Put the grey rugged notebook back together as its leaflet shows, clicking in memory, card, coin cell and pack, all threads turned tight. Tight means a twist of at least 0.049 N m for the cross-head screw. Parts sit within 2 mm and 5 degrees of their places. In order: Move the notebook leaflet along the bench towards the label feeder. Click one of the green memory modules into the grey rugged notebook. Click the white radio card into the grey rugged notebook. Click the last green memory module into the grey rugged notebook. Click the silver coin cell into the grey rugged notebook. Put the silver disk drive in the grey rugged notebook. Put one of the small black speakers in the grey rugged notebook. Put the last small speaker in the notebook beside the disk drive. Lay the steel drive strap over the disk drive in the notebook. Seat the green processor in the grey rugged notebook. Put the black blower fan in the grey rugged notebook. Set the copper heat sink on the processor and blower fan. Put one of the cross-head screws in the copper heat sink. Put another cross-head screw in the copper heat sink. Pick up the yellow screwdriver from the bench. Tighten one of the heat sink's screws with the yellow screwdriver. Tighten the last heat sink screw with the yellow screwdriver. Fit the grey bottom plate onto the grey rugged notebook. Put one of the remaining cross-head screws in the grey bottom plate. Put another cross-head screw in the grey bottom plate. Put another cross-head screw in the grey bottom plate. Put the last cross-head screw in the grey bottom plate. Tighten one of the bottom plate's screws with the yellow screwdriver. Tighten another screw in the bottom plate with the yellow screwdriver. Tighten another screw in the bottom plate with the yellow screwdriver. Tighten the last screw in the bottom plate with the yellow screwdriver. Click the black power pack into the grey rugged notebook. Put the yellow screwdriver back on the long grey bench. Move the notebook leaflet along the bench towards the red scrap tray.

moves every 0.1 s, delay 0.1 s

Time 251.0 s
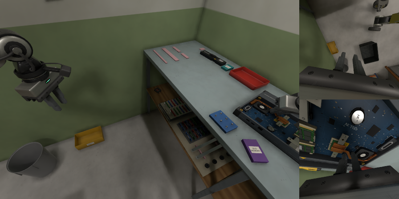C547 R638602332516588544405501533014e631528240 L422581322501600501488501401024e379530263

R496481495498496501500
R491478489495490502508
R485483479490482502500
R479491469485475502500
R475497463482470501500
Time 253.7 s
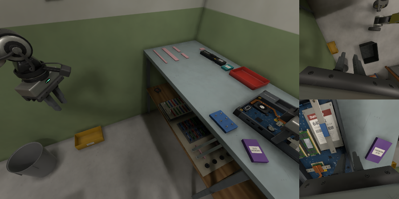C547 R618603301500600500414500450022e631522235 L422581322501600501488501401024e379530263

R500500500500500500478
hold
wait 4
R498500500
R496500500
R492500499
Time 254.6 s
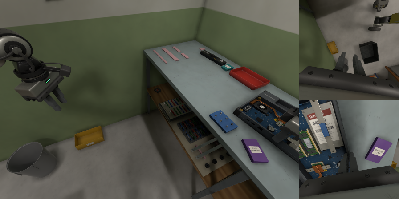C547 R618603301500600500414500450006e631522235 L422581322501600501488501401024e379530263

R488500499
R485500499
R485500499
R487500499
R491500499
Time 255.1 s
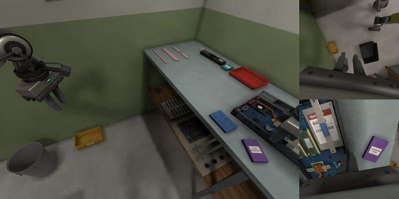C547 R614603301501600500413501451006e631522235 L422580322501600501488501401024e379530263

R493500500
hold
hold
R496500500
R497500500
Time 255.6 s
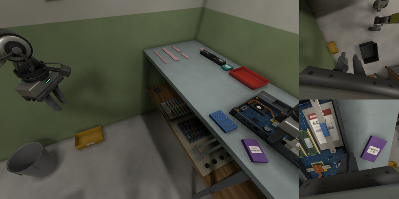C547 R613603301501600500413501451006e631522236 L422580322501600501488501401024e379530263

R499500500
R500500500500499501514
hold
hold
hold
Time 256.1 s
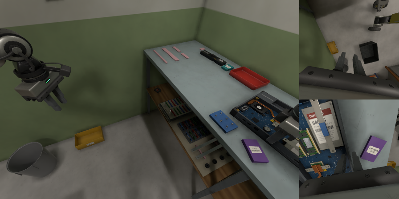C547 R613603301500600500413500450020e631522236 L422581322501600501488501401024e379530263

hold
R501497500
R501494500
R499488501
R497483502
R489480508500501500500
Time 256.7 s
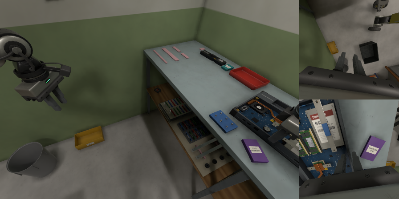C547 R613600301500600500413500450020e631522235 L422581322501600501488501401024e379530263

R479482514500503500500
R467488523500505500500
R458494529500506500500
R456500530500505500500
R461504526500505500500e487526540
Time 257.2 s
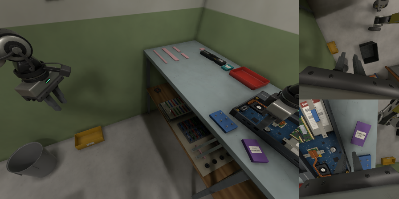C547 R600592310500600500410500456020e630530245 L422581322501600501488501401024e379530263

R472509519500504500500
R483513511500502500500
R493516504
R498515501
R500511500
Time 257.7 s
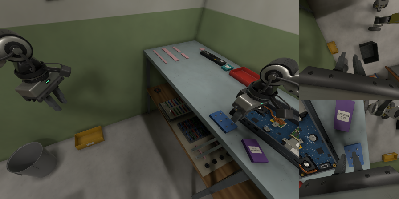C547 R587598319500600500408500461020e626540258 L422581322501600501488501401024e379530263

R500507500
hold
hold
hold
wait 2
R500502500
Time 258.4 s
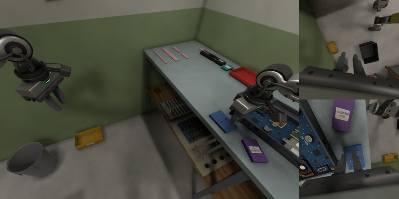C547 R587601319500600500408500461020e625541258 L422581322501600501488501401024e379530263

R500504500
R500506500
R500507500
R500508500
R500507500
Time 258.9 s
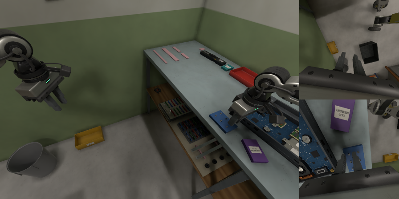C547 R587604319500600500408500461020e625542258 L422581322501600501488501401024e379530263

R500505500
R500503500
hold
hold
R500500500500500500480
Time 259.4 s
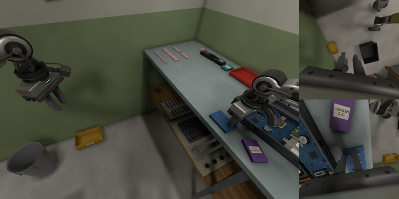C547 R587606319500600500408500461020e625543258 L422581322501600501488501401024e379530263

hold
hold
hold
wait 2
R500494500
R500488500
